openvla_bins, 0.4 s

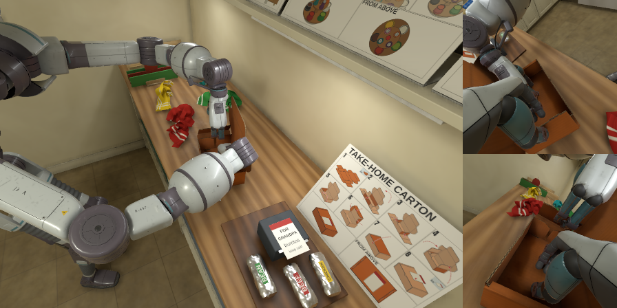R -32 62 1036, -11 67 74, -18 -74 65, 30, tips 21 33 153, 30 83 154, 5 83 155. L -70 -102 1050, -11 36 93, -21 -92 34, 22, tips 21 -34 154, 30 -76 155, 6 -76 155. Base. Camera 1659, 2 -71 -70

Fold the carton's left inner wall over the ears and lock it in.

128 128 128 128 128 128 85 128 128 127 128 128 128 128 128 128 129 122 112 125 129 127 40 129 126 128 128 127 128 128 127 128 128 128 128
